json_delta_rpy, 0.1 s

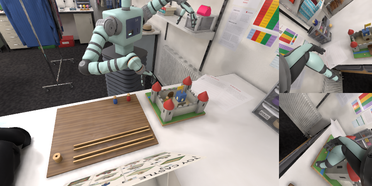R 396 -273 1032, 11 -3 -99, 57 82 4, 49, tips 13 8 104, 18 70 105, 3 70 105. L 467 -6 1355, 0 0 -100, -100 0 0, 81, tips 13 10 103, 18 -89 104, 3 -90 105. Base. Camera 754 -908 1567, -42 63 -65, 82 58 4

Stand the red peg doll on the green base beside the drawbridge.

{"right": {"position": {"x": -9.1, "y": -20.0, "z": 2.7}, "rotation": {"roll": 0.4, "pitch": 0.8, "yaw": 0.0}}}
